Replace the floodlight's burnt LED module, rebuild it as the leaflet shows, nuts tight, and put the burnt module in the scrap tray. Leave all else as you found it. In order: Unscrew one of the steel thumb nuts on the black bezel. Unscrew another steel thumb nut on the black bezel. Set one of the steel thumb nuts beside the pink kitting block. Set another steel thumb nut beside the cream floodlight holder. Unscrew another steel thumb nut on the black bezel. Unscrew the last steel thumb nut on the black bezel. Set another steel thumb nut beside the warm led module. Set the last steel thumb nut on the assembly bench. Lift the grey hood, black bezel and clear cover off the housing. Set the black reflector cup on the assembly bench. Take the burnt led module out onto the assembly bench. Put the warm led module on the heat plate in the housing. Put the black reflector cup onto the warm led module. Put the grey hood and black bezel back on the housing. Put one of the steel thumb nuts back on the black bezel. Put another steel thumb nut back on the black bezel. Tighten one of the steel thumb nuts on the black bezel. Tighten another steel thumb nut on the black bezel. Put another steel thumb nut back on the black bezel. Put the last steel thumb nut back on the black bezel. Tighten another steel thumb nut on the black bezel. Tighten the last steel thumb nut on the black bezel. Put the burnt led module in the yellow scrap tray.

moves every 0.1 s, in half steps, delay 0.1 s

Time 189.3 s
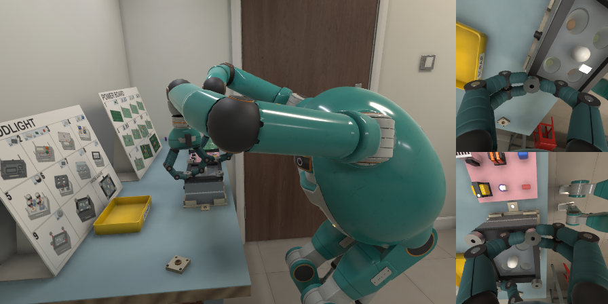C516 R493568457500600500598500482015t500482630i512513630m488515630e503497530 L472567422500600500598500521016t500519629i512486630m488486631e505518356

R502500496500618500500 L500500500500618500500
R500500496498616499500e512476492 L500500500500616500500
R500500496498604499500 L500500500502606501500t500499499m500501499
R500500496500584500500 L500500500502584501500e500500500
R500500496500550500500 L500500500500550500500
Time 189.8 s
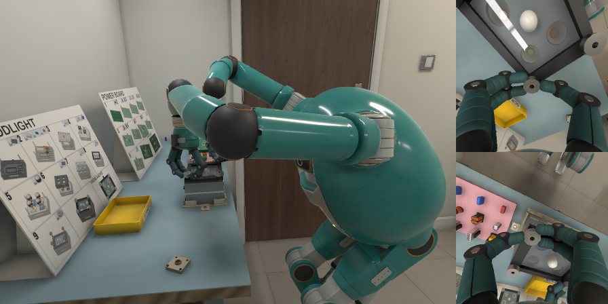C516 R493568457501600500539500408016t500481630i512513630m488515630e505491528 L472567422500600500572500430016t500519629i512486630m488486630e505521356

L500500500
R499500497499502502500 Lt500497499
Ri500499500 L500500500500500500500t500498499
hold
Rt500503499
R498500495500496500500t500501500m500499500 L500500500500498500500t500499500i500501500
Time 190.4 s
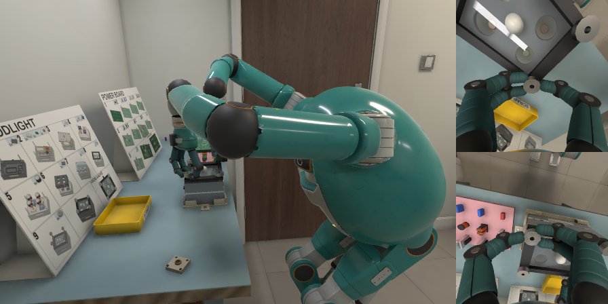C516 R493568457500600500531500405016t500481630i512513630m488515630e506490528 L472567422500600500566500425016t500519629i512486630m488486630e505521356

R498500495500494500500t500499500i500501500m500501500 L500500500500494500500t500501500i500499500m500499500
R499500497500486500500t500498500i500502500m500502500 L500500500500488500500t500502500i500498500m500498500
R499500497500472500500t500497500i500504500m500504500 L500500500500474500500t500504500i500496500m500496500
R499500497500438500500t500497500i500504500m500504500 L500500500500438500500t500504500i500496500m500496500
R498500499500404500500 L500500500500404500500t500502500i500496500m500496500
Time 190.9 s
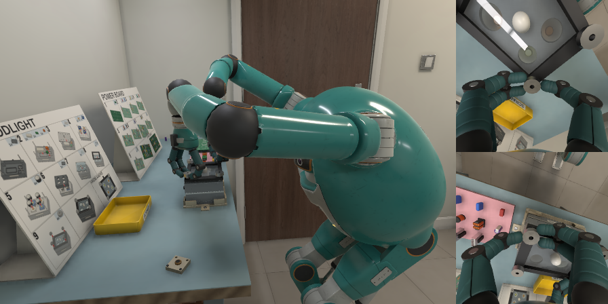C516 R493568456500600500554500416022t500478630i512516630m488518630e505492528 L472567422500600500583500444022t500522630i512483631m488483630e505520356

R500500500500388500500i500503500m500502500e490520503 L500500500498388499500t500499500i500497500
R499500502502386501500t500501500i500503500 L500500500498386499500
R500500500502386501500m500501500 L500500500500386500500m500499500e502488501
R500500500500386500500t500501499 L499500497500384500500i500499500
R500500500500384500500i500501500 L500500500500384500500
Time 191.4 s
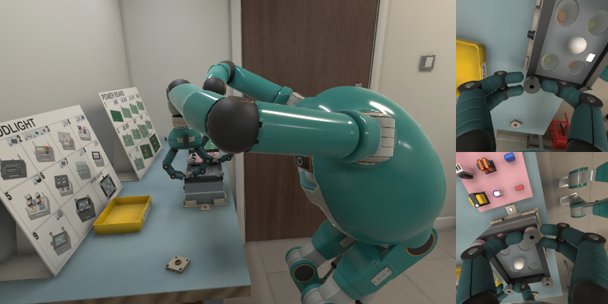C516 R493568456500600500600500506025t500478630i512520630m488520630e502497530 L472567422500600500589500545024t500522629i512480631m488480631e506517356

R499502502500384500500 L500502500500384500500e504484502
R500500500500386500500e494520504 L500498500500386500500
R500500500500388500500t500501500 L500498500500386500500
R500498500499386502500 L500498500500386500500
R500502500500384500500e493518501 L500502500501384498500
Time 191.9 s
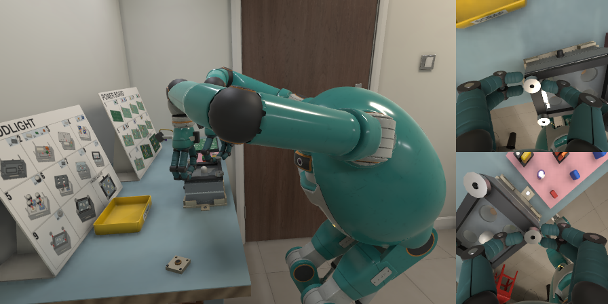C516 R493568456500600500542500591025t500478629i512520631m488520630e499504531 L472567422500600500502500600025t500522630i512479631m488480631e506514356

R500500500502386501500 L500500500500384500500
R500500500500386500500 L500500500500384500500
R502500501500386500500e495518502 L500500500500384500500
R500500500500384500500 L500500500500384500500e506480502
R500500500500386500500 L500498500500386500500
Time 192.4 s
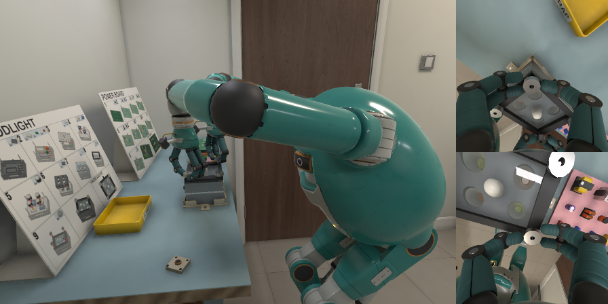C516 R493568456500600500440500580024t500479629i512520631m488520630e498509531 L472567422500600500413500549025t500522630i512479631m488480631e508510356

R500500500500386500500 L500498500500384500500
R500502500500386500500e494516498 L500500500501384498500
R500500500500386500500 L500500500501386498500
R500498500500386500500 L500500500498386499500
R500502500502384501500e496516498 L500500500498386499500e505482504
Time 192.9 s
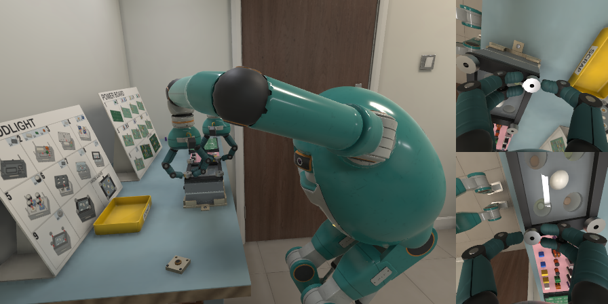C516 R493568456500600500401500485024t500479629i512520631m488520630e496514531 L472567422500600500416500446025t500522630i512479631m488480631e509507357

R500502500500386500500 L500498500500386500500
R500500500500386500500 L501500498500384500500
R500500500500384500500e496514498 L500500500500384500500e507480505
R500500500500392500500 L500500500501392498500
R500500500500432500500 L500500500500432500500
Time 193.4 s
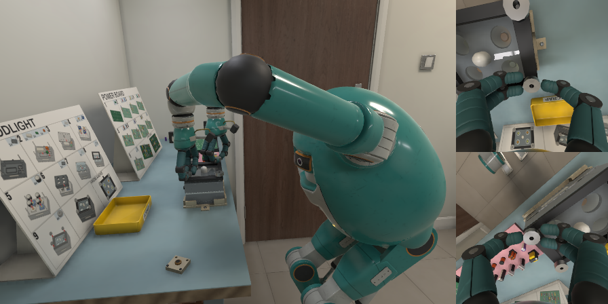C516 R493568456500600500464500407024t500479629i512520631m488520630e495518531 L472566422500600500506500400025t500522630i512479631m488480631e510501358

L500500500500476500500
hold
L500500500500500500500
hold
Rt500504500i500496500m500496500 Lt500496500i500504500m500504500
Rt500505500i500495500m500495500 Lt500495500i500505500m500505500
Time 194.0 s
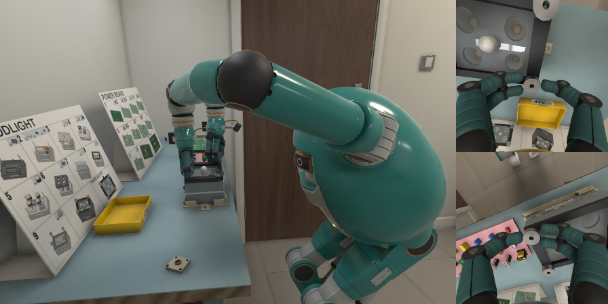C516 R493568456500600500474500403023t500479629i512520630m488520630e495519531 L472566422500600500517500401024t500521630i512480631m488480631e510501358

Rt500502500 L500500500500502500500t500495500i500505500m500505500
R500500500500504500500t500501499i500500499m500500499 L500500500500504500500t500499499i500501499m500500499
R498500499500508500500t500504497i500499498m500499498 L500500500500508500500t500496497i500502498m500502498
R498500499500520500500t500508495i500496497m500496497 L499500502500522500500t500493495i500505497m500504497
R501500498500538500500 L499500502500538500500t500492495i500505497m500505497
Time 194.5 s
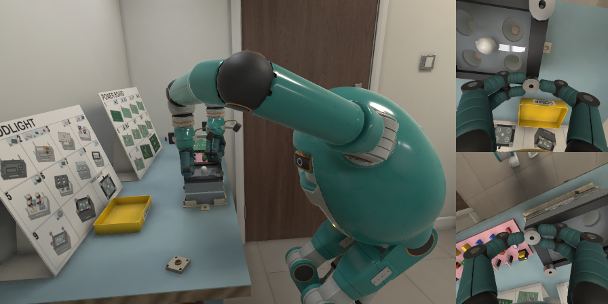C516 R493568456500600500467500406017t500482629i512516629m488515629e495519531 L472567422500600500508500400016t500518629i512484629m488484629e510502358

R501498498500562500500t500509496i500494498m500494498 L499498502502560501500t500491496i500506498m500506498
R499498497500580500500m500495499e504482500 L499498502502582501500m500506498e498510495
R499498497499598502500t500509496 L501498503500600500500
R499498497499610502500i500495498 L501498503500612500500
R499498497500616500500t500508496 L501500503500618500500i500504499
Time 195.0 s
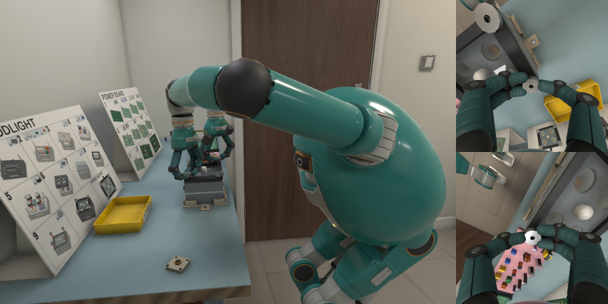C516 R493568456500600500410500457014t500483629i512515629m488514629e496515531 L472567422500600500435500424014t500517629i512486629m488486629e509505357

R498498499500616500500i500496499m500496499e506478500 L501500503500618500500t500494497i500503499m500504498e496510498
R498498499500616500500t500507497m500497499 L502500501500618500500m500504499
R498498499499618502500t500506497i500497499 L502498501499618502500t500495498i500502500m500503499
R498500499499618502500m500497499e506480500 L502500501500618500500i500501500
R498500499498618499500t500505498i500497499m500498499 L502500501500618500500t500496499
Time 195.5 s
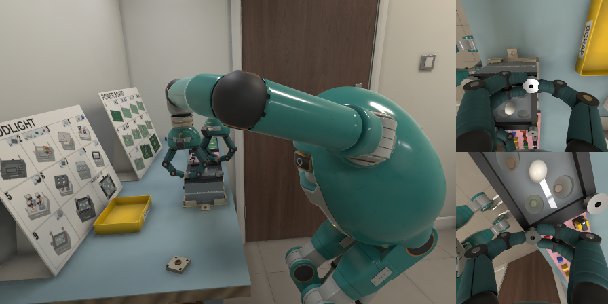C516 R493568456500600500419499559014t500483629i512515630m488514629e497510531 L472567422500600500403500523014t500517629i512485630m488485630e508509357

R497500501498618499500t500504498i500498499 L502500501500618500500m500502499
R497500501500616500500e507478499 L503500499500618500500t500497499i500501500e499510497
R497500501500616500500m500498499 L503500499502618501500t500497498
R500500500500616500500 L503500499502616501500
R499500502500616500500e509478499 L501502498500616500500i500500499m500501499
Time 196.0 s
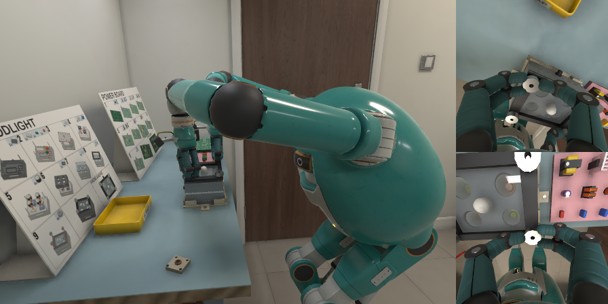C516 R493568456500600500515500599015t500482629i512515630m488514629e499505531 L472566422500600500475500597015t500518630i512485630m488485630e507513356

R499500502500616500500 L501502498499618502500
R500500500500614500500 L501500498499618502500e498508499
R500500500500616500500 L501500498500618500500t500495498i500502500m500503499
R500500500498616499500t500506498i500496499m500497499e509480499 L499500497500616500500t500494497m500504498
R502500501498614499500 L499500497500616500500i500503499
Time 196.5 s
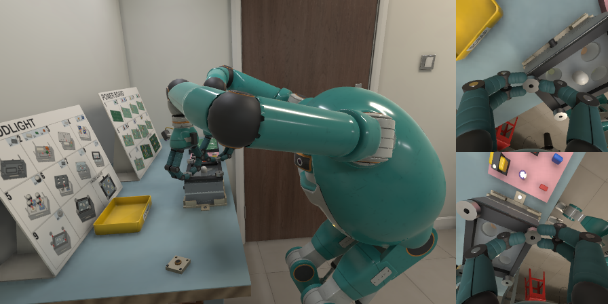C516 R493568456500600500595500532015t500483629i512515630m488514629e501500530 L472567422500600500575500566015t500517629i512485630m488485630e506517356

R502500501500614500500 L498500499500616500500
R502500501500616500500e511474494 L498500499502616501500i500502499e498508499
R502500501500616500500 L498500499502618501500t500495498
R500500500500616500500t500505497i500497499 L498500499499616502500i500501500m500503499
R500500500498616499500i500498499m500498499e512476492 L498500499499616502500t500496498
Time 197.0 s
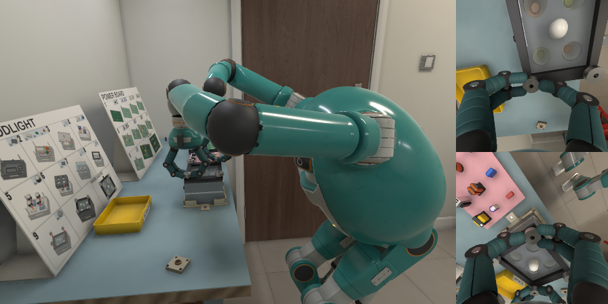C516 R493568456500600500573500432015t500483630i512515630m488514630e504494529 L473567422500600500593500463014t500517629i512485630m488485630e505520356

R501500498498606499500t500504498 L498500499500608500500
R501500498500568500500 L497500501500570500500
L499500502500526500500
R501500498500504500500 Li500501500m500502499
hold
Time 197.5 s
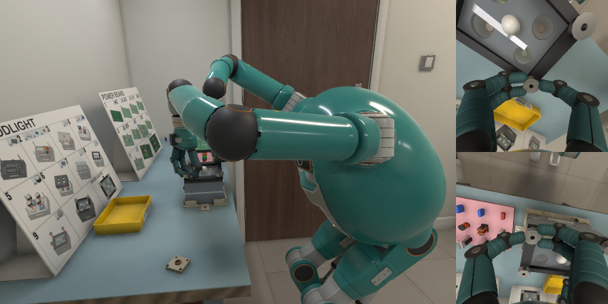C516 R493568456500600500529500404015t500482630i512515630m488514630e505491528 L472567422500600500562500421015t500517629i512485630m488485630e505522356

hold
R501500498500496500500t500503498 L499500502500496500500t500497499
R501500498500494500500t500501500i500499500m500499500 L499500502500494500500t500499500i500501500m500501500
R501500498500486500500t500499500i500501500m500501500 L499500502500488500500t500501500i500499500m500499500
R500500500500472500500t500498500i500502500m500503500 L499500502500474500500t500502500i500497500m500498500
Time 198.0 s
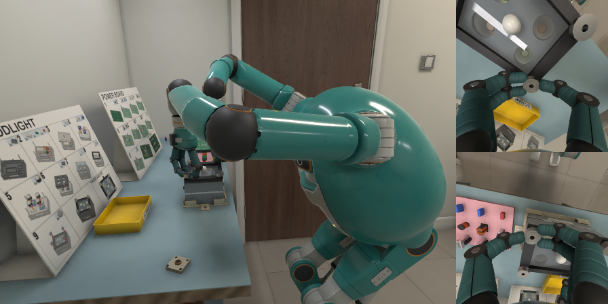C516 R493568456500600500534500406016t500481630i512515630m488514630e505491528 L472567422500600500565500424016t500518630i512485630m488485630e505522356

R500500500500438500500t500497500i500504500m500504500e497508503 L500500500500438500500t500503500i500496500m500496500e503488499
R500500500500404500500i500504500m500504500 L500500500501402498500t500503500i500496500
R500500500500388500500t500498500 L500500500500386500500
R498500499502384501500t500498499 L500500500500382500500i500498500
R498500499502386501500t500499499m500501500 L500500500500384500500m500499500e502488501
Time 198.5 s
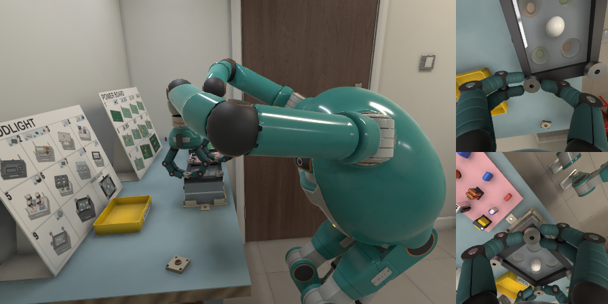C516 R493568456500600500593500463024t500478630i512519630m488519630e503496530 L472567422500600500600500500024t500522630i512481631m488481630e505519356

R500500500500386500500 L500500500500384500500i500499500m500499500
R500500500500384500500t500501500i500501500 L500500500500384500500m500499500
R500502500500384500500m500501500e494520504 L500502500501384498500e504486500
R500500500500386500500m500501501 L498498499500384500500
R502500501500386500500 L500498500500384500500
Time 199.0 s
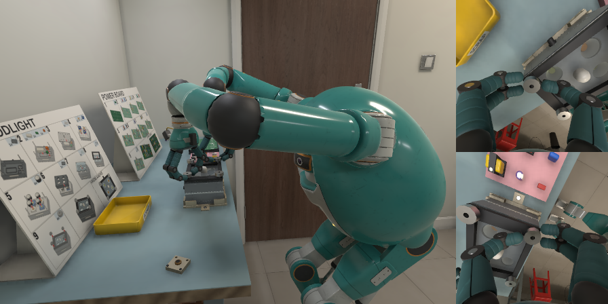C516 R493568456500600500577500564025t500478629i512520630m488520630e500502530 L472567422500600500547500588025t500522630i512480631m488480630e506516356

R500500500500384500500e492518503 L500498500500382500500
R500500500500384500500 L500502500501382498500
R500500500499386502500 L500500500500384500500
R500502500500386500500e495518502 L500500500498384499500e504484502
R500500500502384501500 L500500500500384500500
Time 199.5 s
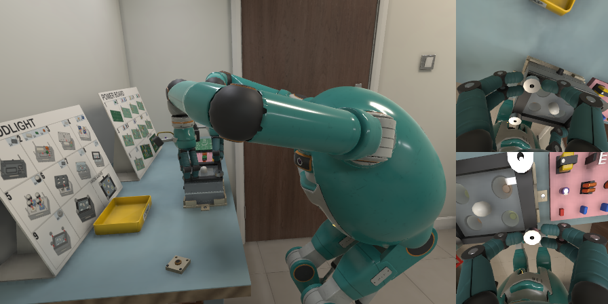C516 R493568456500600500480500598025t500478629i512520630m488520631e498507531 L472567422500600500443500582025t500522630i512480631m488480630e507512356

R500500500500384500500 L500500500500384500500
R500500500500384500500e495518502 L501500498501384498500e504484502
R500500500500386500500 L500500500501384498500
R500500500500386500500 L500498500500384500500
R500502500500386500500e496516500 L500500500498384499500
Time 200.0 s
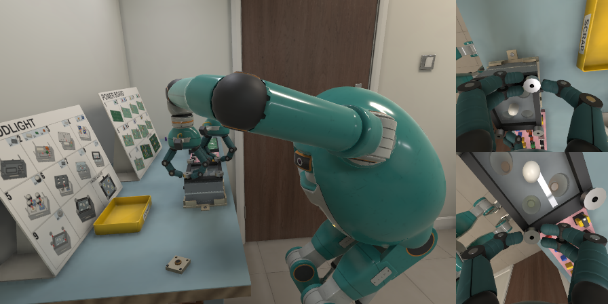C516 R493568456500600500404500528025t500478629i512520630m488520631e497513531 L472567422500600500401500487025t500522630i512480631m488480630e508508356

R500500500500386500500 L500500500498384499500
R500500500502386501500 L500500500500384500500e507478505
R500500500502384501500 L500500500500384500500
R500500500500384500500e496514498 L500500500500384500500
R500500500500384500500 L500500500500384500500
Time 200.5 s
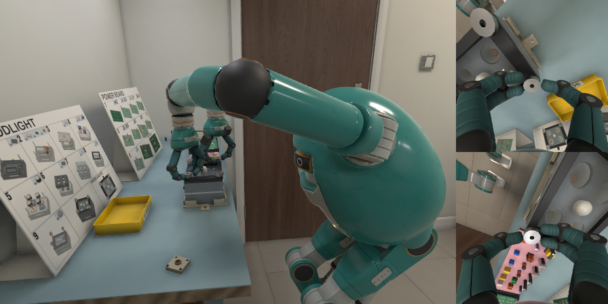C516 R493568456500600500430500429025t500478629i512520630m488520631e495517531 L472567422500600500465500406025t500522630i512480631m488480630e510503358

R500500500500394500500 L500500500500392500500
R500500500500434500500 L500500500501432498500
R500500500500476500500 L500500500500476500500
R500500500
hold
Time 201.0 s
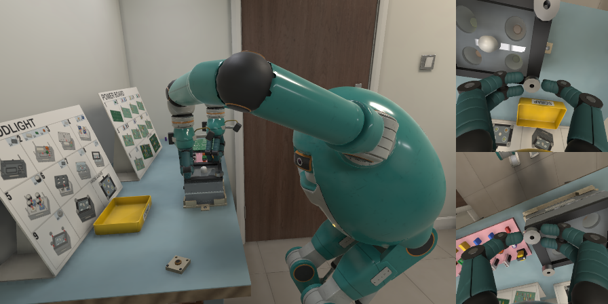C516 R493568456500600500475500403025t500478629i512520630m488520631e495519531 L472567422500600500517500401025t500522630i512480631m488480630e510501358

Rt500504500i500496500m500496500 Lt500495499i500504500m500504500
Rt500505500i500495500m500495500 Lt500494499i500505500m500505500
R500500500500502500500t500505500m500495500 L500500500500502500500t500499499i500501500m500500501
R500500500500504500500t500500499i500501500m500500499 L500500500500504500500t500498498i500500499m500500499
R500500500500508500500t500503498i500499499m500499498 L499500502500508500500t500495497i500502498m500502498
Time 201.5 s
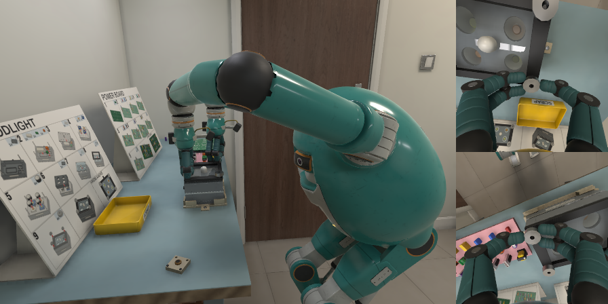C516 R493568456500600500473500404018t500481630i512516630m488516631e495519531 L472567422500600500515500401020t500520629i512482630m488482631e510501358

R498500499500522500500t500506496i500497498m500496497e503488499 L500500500500522500500t500491496i500506497m500506497
R500500500500538500500 L500500500500538500500t500492496
R501500498500560500500t500506496i500496498m500496498 L499498502500560500500t500491496i500506498m500506498
R499498497500580500500t500506497i500496498 L499498502500582500500i500506498e496510498
R499498497500598500500m500497499 L499498502500600500500t500491496
